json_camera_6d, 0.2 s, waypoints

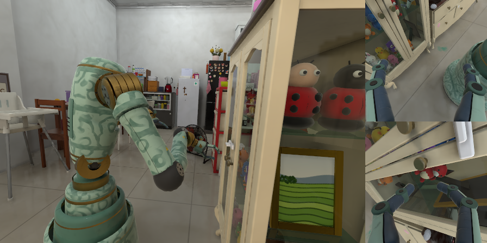R 142 145 707, 86 50 8, 48 -74 -47, 26, tips 0 -19 96, 0 18 97. L -130 42 909, 49 64 -59, -85 20 -50, 83, tips 0 50 96, 0 -49 97. Camera 978, 4 -99 -17
{"right": {"position": [0.142, 0.145, 0.707], "rotation": [0.181, -0.446, 0.877, 0.475, -0.741, -0.475], "gripper": 0.026, "thumb": [0.000, -0.019, 0.096], "index": [0.000, 0.018, 0.097]}, "left": {"position": [-0.130, 0.042, 0.909], "rotation": [0.200, -0.747, -0.634, -0.846, 0.195, -0.497], "gripper": 0.083, "thumb": [0.000, 0.050, 0.096], "index": [0.000, -0.049, 0.097]}}

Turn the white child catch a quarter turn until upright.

{"right": {"position": [0.148, 0.129, 0.724], "rotation": [0.128, -0.329, 0.935, 0.299, -0.886, -0.353], "gripper": 0.028, "thumb": [0.000, -0.020, 0.097], "index": [0.000, 0.019, 0.097]}, "left": {"position": [-0.130, 0.042, 0.909], "rotation": [0.200, -0.746, -0.635, -0.846, 0.196, -0.496], "gripper": 0.083, "thumb": [0.000, 0.050, 0.096], "index": [0.000, -0.049, 0.097]}}
